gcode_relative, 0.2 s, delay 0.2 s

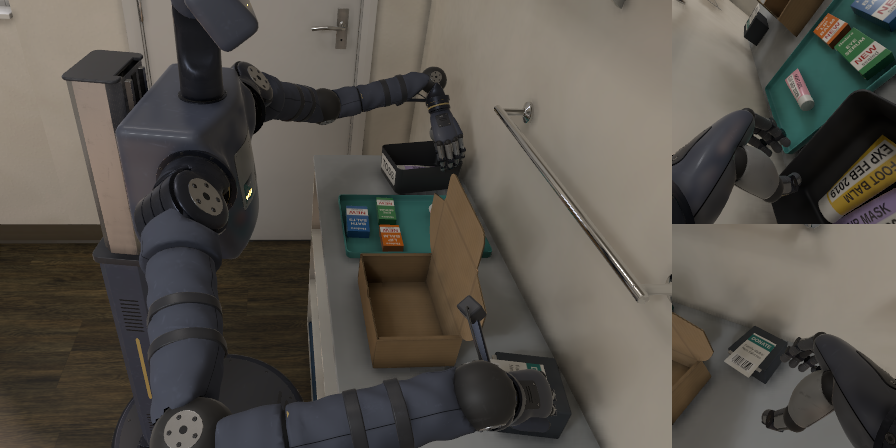R 548 -356 966, -9 49 -87, 98 19 0, 68, tips 15 6 124, 21 88 125, 4 88 125, -12 89 122, -27 91 109. L 571 477 880, 24 4 -97, -16 99 0, 36, tips 15 -21 124, 21 -73 125, 4 -72 125, -13 -73 121, -28 -75 109. Base. Camera 297 -857 1611, 0 81 -59, 100 5 6

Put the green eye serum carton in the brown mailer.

T1 G91 G1 X0.0 Y0.0 Z0.0 A0.0 B0.0 C0.0 S68.0
T2 G91 G1 X-3.1 Y-21.2 Z5.7 A-1.4 B2.4 C10.8 S59.9
